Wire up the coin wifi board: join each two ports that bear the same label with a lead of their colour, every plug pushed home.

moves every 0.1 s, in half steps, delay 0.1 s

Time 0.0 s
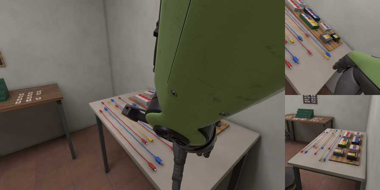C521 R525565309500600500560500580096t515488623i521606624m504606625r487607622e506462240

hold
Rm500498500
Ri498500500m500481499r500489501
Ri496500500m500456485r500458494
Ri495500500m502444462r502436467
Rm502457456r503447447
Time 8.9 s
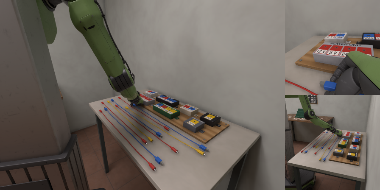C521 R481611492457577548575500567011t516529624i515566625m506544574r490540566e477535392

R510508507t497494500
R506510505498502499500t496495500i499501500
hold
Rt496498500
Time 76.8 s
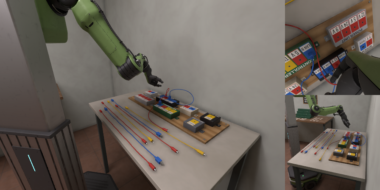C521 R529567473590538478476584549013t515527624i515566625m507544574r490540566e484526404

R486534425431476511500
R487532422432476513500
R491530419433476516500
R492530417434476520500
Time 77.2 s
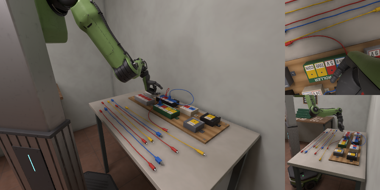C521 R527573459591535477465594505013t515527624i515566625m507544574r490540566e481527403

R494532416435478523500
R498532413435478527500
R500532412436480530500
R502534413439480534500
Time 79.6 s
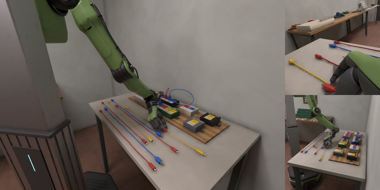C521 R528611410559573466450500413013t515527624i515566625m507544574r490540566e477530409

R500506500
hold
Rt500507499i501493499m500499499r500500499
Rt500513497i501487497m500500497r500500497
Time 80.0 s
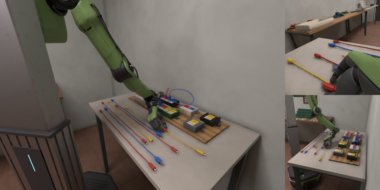C521 R528611411559573466450500414013t516527624i516566625m507544574r490540566e477530411

Rt501516496i502485496
Rt500512496i502489496m500500498
R500500500t499506498i501495498
R500498500t498498501i499503501m499500502r500500502
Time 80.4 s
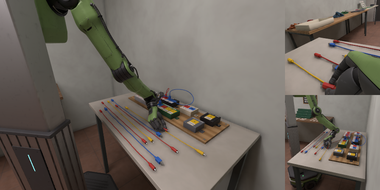C521 R528612410559573466450500414002t517535622i517559624m507544571r490540563e477530411

Rt498492502i498508502r500500503
R500502500t498491502i498509502
Rt498491502i498509501m500500502
Rt498492501
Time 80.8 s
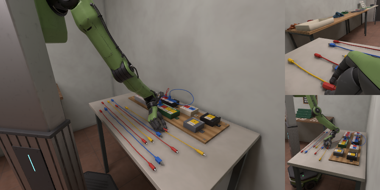C521 R528611411559573466450500414009t516530624i516563625m506544573r490540566e477530411

Rt498493501i499508501
Rt498493501i499508501
Rt498503501i499501501
Rt498505500i499497500
R501504498t498507499
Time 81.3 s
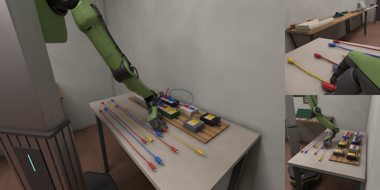C521 R528611411559573466450500414014t517526625i516567626m506544574r490540566e477530411

Rt498508499i500494500
hold
Rt499504500i500494500
Rt499504500i500493500
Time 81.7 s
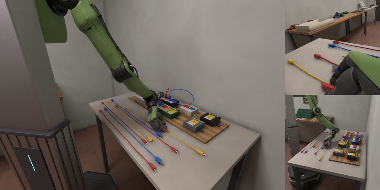C521 R528611410559573465449500414006t516533625i515564626m506544574r490540566e477530411

Rt499505500i501492499
Rt499505500i501491499
Rt500505499i501491498
Rt500511496i502484495m500500498r500501498
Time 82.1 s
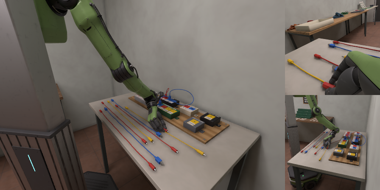C521 R528611410559573465449500414002t516536625i516562627m506544574r490540566e477530411

Rt501518493i504477492m500500497r500500497
Rt501520493i504476491m500500497
Rm500500497r500500497
Rm500500497r500500497
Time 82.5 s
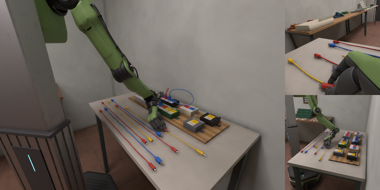C521 R528611411559573466450500414000t517537624i522559627m506544572r490540563e477530411

Ri493480492m500500497
Ri491482492m500500497r500501497
hold
R498504499t501517494i499478491m500500497r500501497
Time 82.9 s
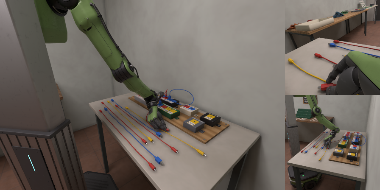C521 R529611410559573466449501414000t515538625i517559627m506544568r490541559e477530411

hold
Rt504519493i504478492m500500497r500501498
hold
hold
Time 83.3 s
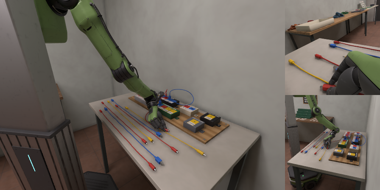C521 R529611410559573466450500414000t513537625i516559627m506544565r490542557e477530411

Rt502514495i502483494m500501499r500498500
Rt501514495
hold
Rr500498501
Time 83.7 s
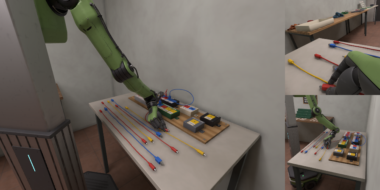C521 R529611410559573466449500414000t515537625i517559627m506545563r490539557e477530411

hold
Rt501511497
hold
hold
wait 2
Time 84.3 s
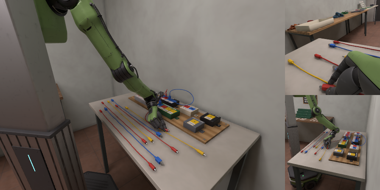C521 R528611410559573466449500414000t515536625i517558627m506545563r490539558e477530411

R499498502500498500500
R499484502500498496500
R499456506499506484500
R494430517502512470500r500499501
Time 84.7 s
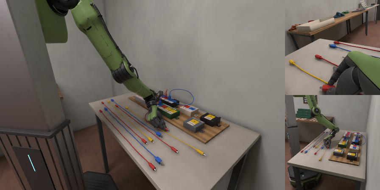C521 R528608411561571466450501413001t513535625i517557627m506545563r490539558e477530409

R477426547516514461500
R460432574530516459500
R449446598542518462500
R447462608550518468500t504513496
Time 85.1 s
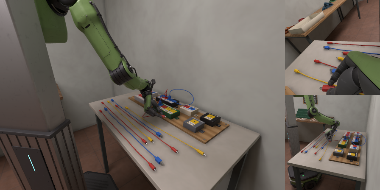C521 R522592426576557469444534424001t512535625i517557626m506545563r490538558e476530401

R445472611556518473500
R446476614561520477500
R446476614563522482500
R448476615564524485500
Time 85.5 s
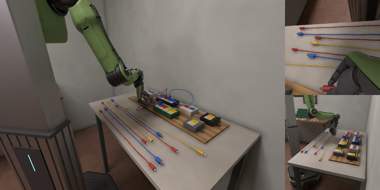C521 R512587447582554480444567450001t512535625i517557626m506545563r490538558e472533404

R450474616567528489500
R453472617570530492500
R458472613570530497500
R463470611571530499500
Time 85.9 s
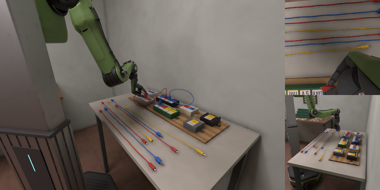C521 R501581475583555491445583507001t512535625i517557626m506545563r490538558e465535410

R468472609571530504500
R473474608572528506500
R477480608572526511500
R481488604573524513500
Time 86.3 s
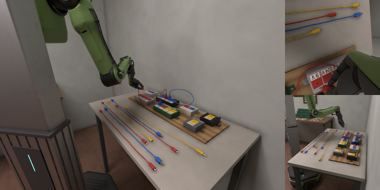C521 R495575495580560502448567553001t512535625i517556626m506545563r490538558e462536413

R485502596570520516500
R489516587566518519500
R493536569560516523500
R496554548553514524500
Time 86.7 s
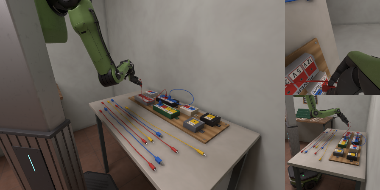C521 R493576516573565521453526584001t512535625i517556626m506545563r490538558e459537415

R498568523543510522500
R498570504531508519500
R499548493517504512500
hold
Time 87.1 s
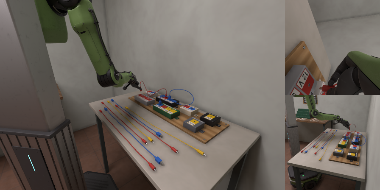C521 R492589521565568534458494591001t512535625i517556626m506545563r490538558e457537415

R499504497
hold
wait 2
R500502500
R502502501
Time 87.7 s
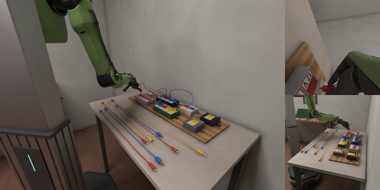C521 R492590520565568535459493591001t512535625i517556626m506545563r490538558e457537414

hold
hold
hold
R496502498502502505500
R494506499503504508500
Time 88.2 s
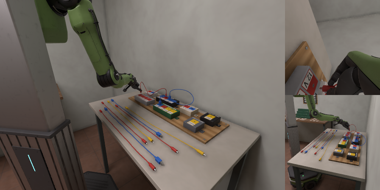C521 R492591521564568534459492591001t512535625i517556626m506545563r490538558e457537414

R494510499503504508500
R497510501502502505500
R498508499
hold
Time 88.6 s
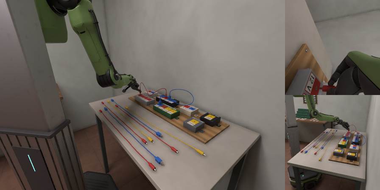C521 R491593520562570534461490592001t512535625i517556626m506545563r490538558e457538415

hold
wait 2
R500502500
R500506500
R500508500
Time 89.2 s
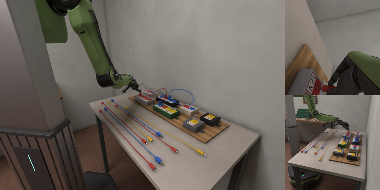C521 R491593520562570534461490592001t512535625i517556626m506545563r490538558e457538415

R500508500
R500506500
R500504500
R499506497
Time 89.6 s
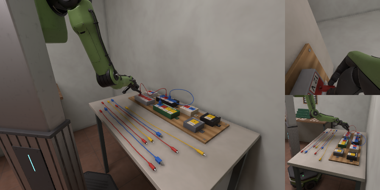C521 R491595520562570534461490592001t512535625i517556626m506545563r490538558e456538415

R500510496
R500512496
R502512496
R502512496
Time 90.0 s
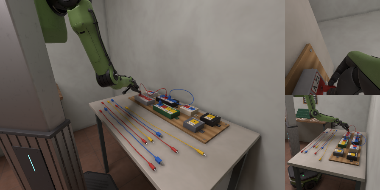C521 R491596520562570535461489591001t512535625i517557626m506545563r490538558e456538415

hold
hold
R501504498t503507499i501492498
R500498500500500500500t501500500i500499500
R500498500t500498500i500501500
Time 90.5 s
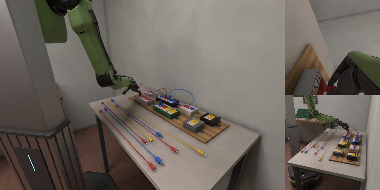C521 R491596520562570535461489591002t512534625i517557627m506545563r490538558e456538415

R502498501t500498499i500503499
R501492503495500498500t500497499i500504499
R503484503490498493500t501494499i499508499m500500502r500501502
R504478506486498492500t502494500i498509500m500501504r500501504
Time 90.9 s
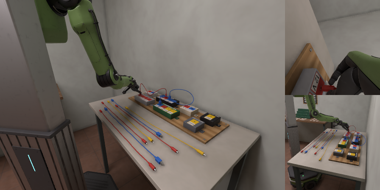C521 R491594520563570533460493591008t512530624i517561626m506545564r490538559e456538415

R505480504487498494500t502496500i498506500m500500505r500501505
R501486503493498497500t502499500i499502500m500499507r500501505
Rt502500500m500498505r500501504
Rm500499504
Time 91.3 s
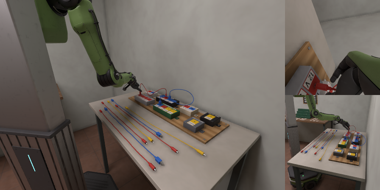C521 R492591521565570530459500591014t514527624i515567626m506544571r490539565e457537416

R501500498500500500500i500499500m500500503r500501501
hold
Rm500500502
R500502500t500505500i500494500
R502506501i500494500
Rt500505500i500493500
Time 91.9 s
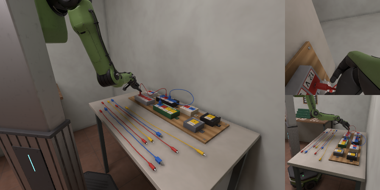C521 R492592520565570529459500591010t515529625i515564626m506543574r490540566e457537416

R499502502t500505500i501493500
Rt500504500i501493500
Rt500505500i501493500
Rt500503500
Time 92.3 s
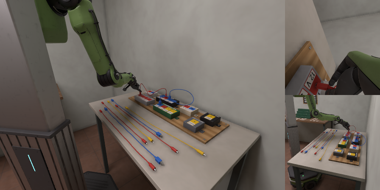C521 R492592521565570530459500591002t515534625i516558626m506544574r490540566e457537417

Rt500505498i501493497m500500499
Rt501509497i502489496m500500497r500500497
Rt501512496i502488495
Rt501513497i502487496m500500497r500500497
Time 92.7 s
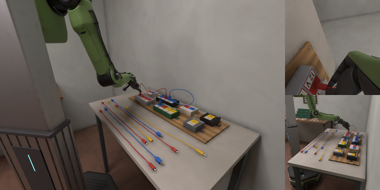C521 R492592521565570530459500591000t515535624i516554626m506544572r490540564e457537417

Rt501514496i502485495m500500497r500500497
R501504498m500500497
R502510496t501515495i503483494m500500497r500500497
R502514495t501517494i503481493m500500497r500501497
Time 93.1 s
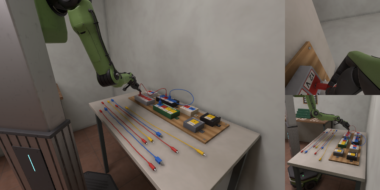C521 R492592521565570530459499591000t515537624i516554626m506544569r490540561e457537417

R503518493t502518493i504480491m500500497
Rt501519493i502479491m500500497r500501497
R504518491t501515495i498484494m500500497r500501498
R505514494m500501498r500501499
